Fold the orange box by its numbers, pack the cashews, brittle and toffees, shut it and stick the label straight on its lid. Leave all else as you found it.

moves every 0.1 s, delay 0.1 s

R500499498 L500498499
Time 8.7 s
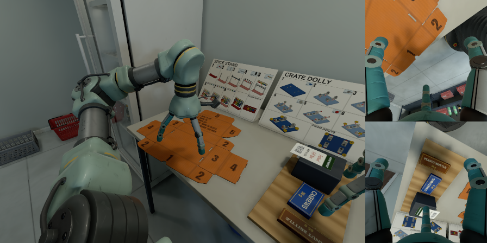C532 R587573296500600500443500582142t500418647i571541647m429541647e610525231 L503580359500600500557500418142t500582647i571459647m429459647e438545362 E555532

hold
hold
L499499498
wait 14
R499497499t500501500i499500500m501500500 L500497499t500499500i499500500m501500500
R499489499t500509500i492496500m508496500 L500489499t500491500i492505500m508505500
R499481499t500512500i490494500m510494500 L500481498t500488500i490506500m510506500
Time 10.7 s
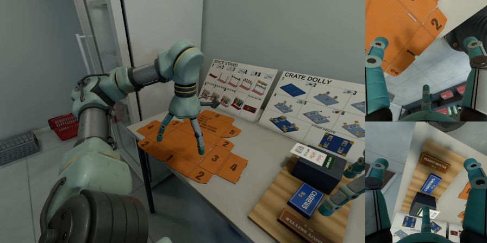C532 R586572296500600500443500582142t500419647i570540647m430540647e610525231 L503579359500600500558500418142t500581647i570459647m430459647e438545361 E555532

R499482498t500511500i491494500m509494500 L500481498t500489500i490506500m510506500
Rt500507499i491495499m509495499 Lt500492500i491505500m509505500
R500496498t500506500i491495500m509495500 Lt500494500i490506500m510506500
Rt500505500i491495500m509495500 Lt500495500i490505500m510505500
Rt500506500i490494500m510494500 Lt500495500i491505500m509505500
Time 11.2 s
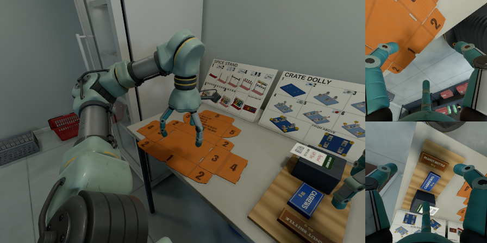C532 R586568297500600500443500582110t500435647i554531647m446531647e608521231 L503575359500600500557500418109t500565647i553469647m447469647e439543362 E555532

Rt500507500i490494500m510494500 Lt500493500i490506500m510506500
Rt500508500i490494500m510494500 Lt500492500i490506500m510506500
Rt500508500i490494497m510494497 Lt500492500i490506498m510506498
R500498497t500508500i490494493m510494493 L499497497t500492500i490506493m510506493
Rt500508500i490494489m510494489 Lt500492500i490506489m510506489
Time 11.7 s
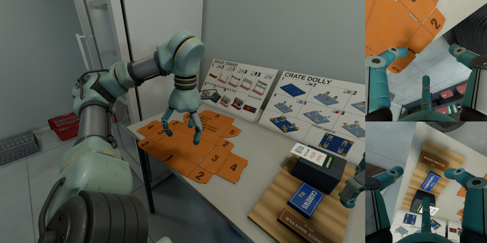C532 R586568297500600500443500582079t500446647i538522645m462522645e608521231 L503575359500600500557500418079t500554647i538478646m462478646e439543362 E555532

R500498497t500509499i495497494m505497494 Lt500492499i496503494m504503494
Rt500512493i496498494m504498494 Lt500489493i496502494m504502494
R499498498t500512490 Lt500488490i497502496m503502496
Rt500510490i499500499m501500499 Lt500489489
Rt500509497i493496496m507496496 Lt500490497i493504496m507504496
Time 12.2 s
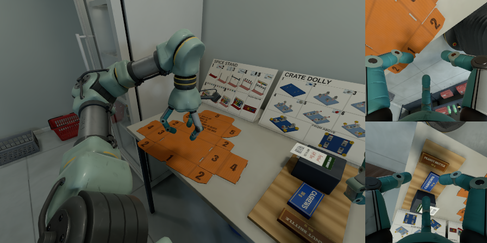C532 R586567296500600500443500582053t500464639i529517635m471517635e608521230 L503574358500600500557500418053t500537639i529484634m471484634e439543362 E555532

Rt500498502i499499499m501499499 Lt500502502i500500499m500500499
Rt500499499 Lt500501499
R500498498t500500496 L500498499t500500496
R500495498e500497502 L500494499e501496500
R500490498e500492502 L500489499e501490500
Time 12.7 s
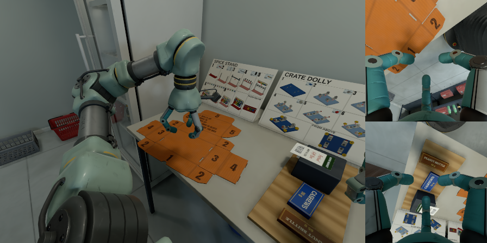C532 R586567296500600500443500582048t500467635i528516633m472516633e608521230 L503574358500600500557500418049t500533635i528484633m472484633e439543361 E555532

R500484499e500486502 L500483498e501484500
R499479498e500480502 L499478498e501479500
R499473498e499476502 L499473498e501475500
R499468498e498472501 L499468498e502472500
R500468499e498472502 L500468498e502472500
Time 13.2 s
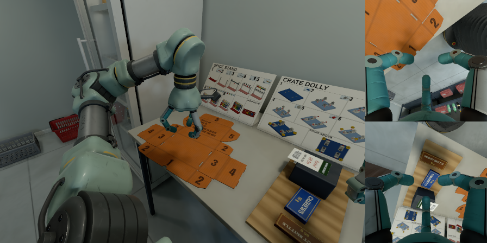C532 R586567296500600500443500582048t500468634i528516633m472516633e608522230 L503574358500600500557500418049t500532634i528484633m472484633e439544361 E555532

R500469499e498472502 L500469499e502472501
R500472499e499473502 L500471499e502473501
R500473498e500474501 L500472499e501473500
R500473498e499474501 L500472498e501473500
R499473498e499476501 L499473498e501475500
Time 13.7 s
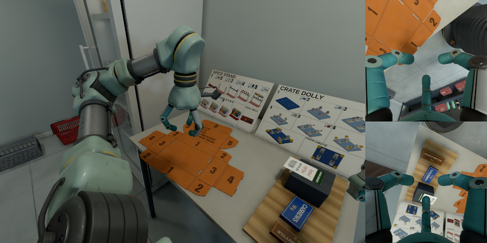C532 R586566296500600500443500582048t500468634i528516633m472516633e608521230 L503573358500600500558500418049t500532634i528484633m472484633e439543361 E555532

R499476498e500478502 L499476498e501477501
R499475498e500477502 L499475499e501476501
R500474498e500475502 L500473499e501474501
R500471498e499473502 L500471499e501472500
R500472498e499474502 L500472498e501473500
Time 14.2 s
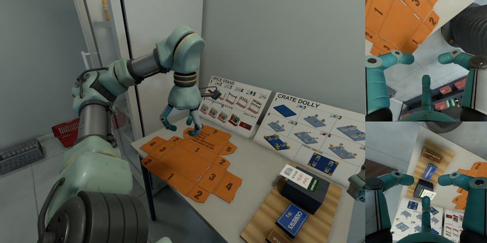C532 R586566296500600500443500582048t500468634i528516633m472516633e608521230 L503572358500600500558500418049t500532634i528484633m472484633e439543361 E555532

R499474498e499476502 L500474498e501475500
R499476498e500477502 L499475498e501476501
R500475499e500476502 L499474498e501475501
R500472499e500474502 L499472498e501473501
R500471498e500473502 L500471498e501472501
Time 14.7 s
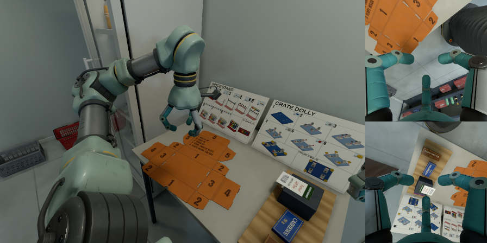C532 R586566296500600500443500582048t500468634i528516633m472516633e608521230 L503573358500600500557500418049t500532634i528484633m472484633e439543361 E555532

R499470498e499472502 L500470498e502471501
R499471498e499473502 L500470498e501471500
R500473498e499474502 L500472498e501473500
R500474498e500476502 L500474499e501475500
R500477498e501478502 L499477499e501477501
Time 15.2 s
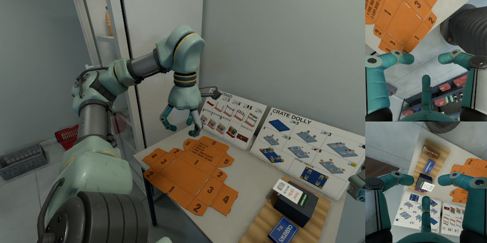C532 R586566296500600500443500582048t500468634i528516633m472516633e608521230 L503572358500600500557500418049t500532634i528484633m472484633e439543361 E555532

R499481498e502481502 L499481498e500479501
R499487498 L499486498e501486501
Le500491500
hold
hold
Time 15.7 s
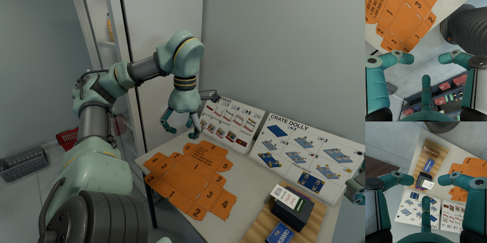C532 R586568296500600500443500582048t500468634i528516633m472516633e609522230 L503575358500600500558500418049t500532634i528484633m472484633e438543361 E555532

hold
hold
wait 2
R499498498501499501500
R497499499501497502500
R495501499501494503500
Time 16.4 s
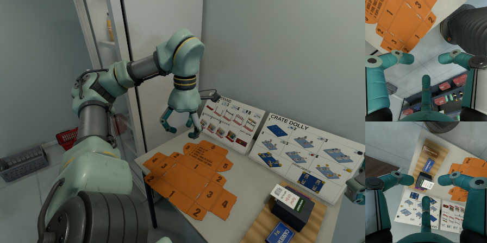C532 R586567296499600500442499582048t500468634i528516633m472516633e609522230 L503574358500600500557500418049t500532634i528484633m472484633e438543361 E555532

R492502500502492505500e501503501
R490503501503489507500e502504500
R488504501504487508500e503505499
R485504502505484510500e504509500
R481504502506482512500e505510499
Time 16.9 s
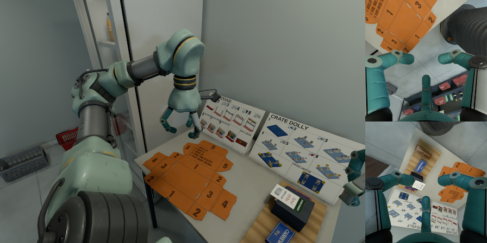C532 R582569297490599503431491572048t500468634i528516633m472516633e610523229 L503574358500600500557500418049t500532634i528484633m472484633e438543361 E555532

R479503503508480514500e506512499 L500498498
R476503504510479515500e507513498
R474501504512478517500e507513497
R471498504514477518500e507514497
R469495504517477520500e508517496
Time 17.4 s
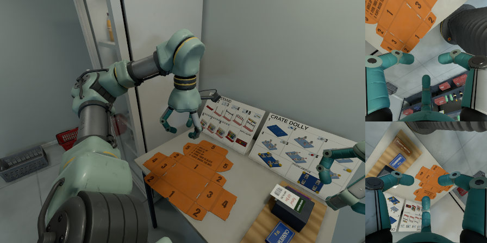C532 R572571300467594510418467546048t500468634i528516634m472516633e612528228 L503574358500600500558500418049t500532634i528484633m472484633e438543361 E555532

R468491505520478521500e509519495
R468488506522479523500e510521493
R468483507525481523500e509521495
R470478507527483524500e509522494
R473472508529487525500e509523493
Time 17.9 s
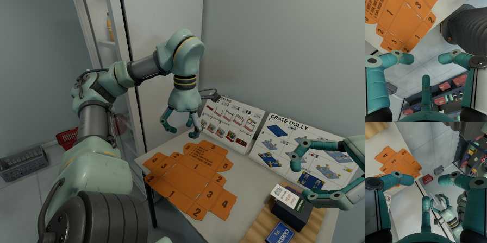C532 R557566303435574520425434504048t500468634i528516634m472516634e616535225 L503574358500600500557500418049t500532634i528484633m472484633e438543361 E555532

R477468509531490525500e509524492
R483464511532495525500e509525491
R491461513533499525500e508525491
R499460514533504524500e508528490
R509460516532510523500e508529488
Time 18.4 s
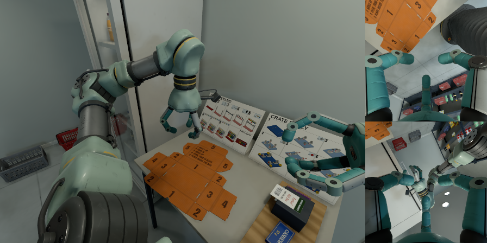C532 R548551309413532537454420461048t500468634i528516634m472516634e620544221 L503574358500600500557500418049t500532634i528484633m472484633e438543361 E555532

R518462518530515521500e507527488
R528466519527520519500e506526488
R537474520523524516500e505529488
R545483521518528514500e505530487
R551493521513531511500e504530486
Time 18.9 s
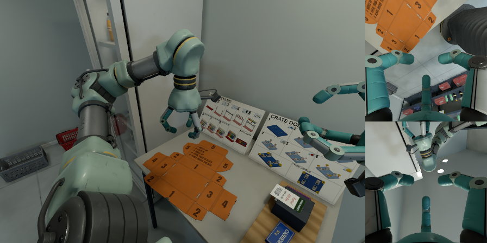C532 R559536319423487563462430440048t500468634i528516634m472516634e623555216 L503574358500600500557500418049t500532634i528484633m472484633e438543361 E555532

R553502520508532508500e503526487
R553510519502532505500e502522489
R549515518497530502500
R544518518493527499500
R536520517490524497500e498511504
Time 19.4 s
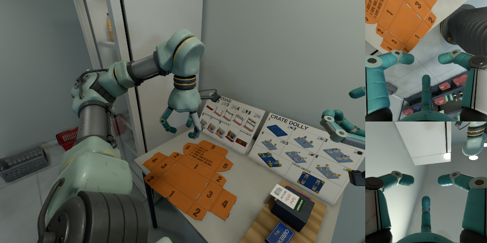C532 R582538329460477589444430456048t500468634i528516634m472516634e624565210 L503574358500600500557500418049t500532634i528484633m472484633e438543361 E555532

R528521515486520495500e498507506
R519525512483516493500e497505510
R512530508480511491500e497504510
R505533503478507490500e497503510
R499537498477503489500e497502510
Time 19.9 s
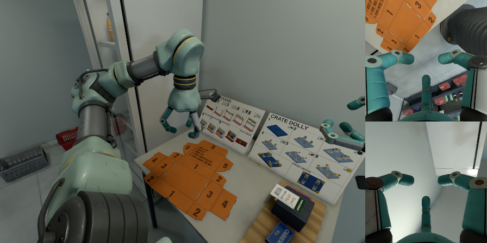C532 R594550335483501599430430488048t500468634i528516634m472516634e624569212 L503574358500600500558500418049t500532634i528484633m472484633e438543361 E555532

R496543493475499488500e497503509
R497551488473497487500e497505508
R501561483471496487500e498506504
R509570478469496488500e498508503
R517577472468497489500e499510499
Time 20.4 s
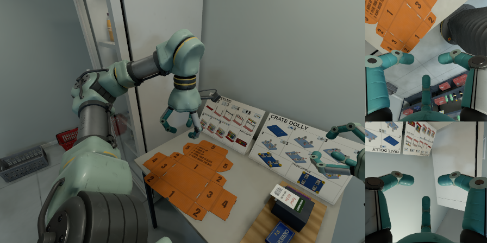C532 R594573332485541590418444512048t500468634i528516634m472516634e623571215 L503574358500600500557500418049t500532634i528484633m472484633e438543361 E555532

R523580466468498489500e499512497
R526580461468499490500e499512496
R527577457469499491500e499512495
R525572453470499492500e499512495
R523565451471498493500e499512495
